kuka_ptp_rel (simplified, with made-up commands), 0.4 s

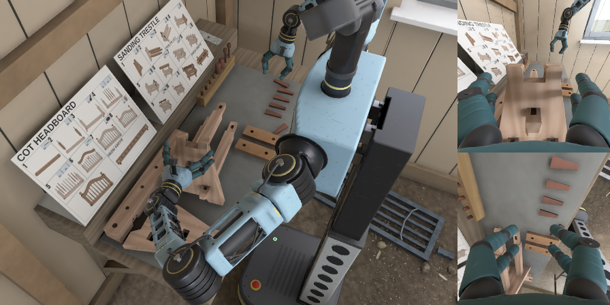R joints 16 118 -52 123 -62 38 -11, 320 -406 202, 14 25 -96, -97 -16 -18, 48, tips 19 -32 131, 19 32 131, -19 32 131, -19 -33 131. L joints 63 69 -101 108 7 41 139, 411 101 252, 16 -98 -11, -99 -16 1, 112, tips 19 71 128, 19 -71 128, -19 -71 128, -19 71 128. Torso joints 814. Base. Camera -4 701 1201, 26 -55 -80, -91 -42 0

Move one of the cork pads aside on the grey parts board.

R: PTP_REL {A1 -0.10, A2 -0.16, A3 0.19, A4 -0.14, A5 -0.07, A6 0.14, A7 0.11}
R: GRIP(48.2)
L: PTP_REL {A1 2.20, A2 3.77, A3 0.24, A4 1.69, A5 -1.89, A6 1.93, A7 3.57}
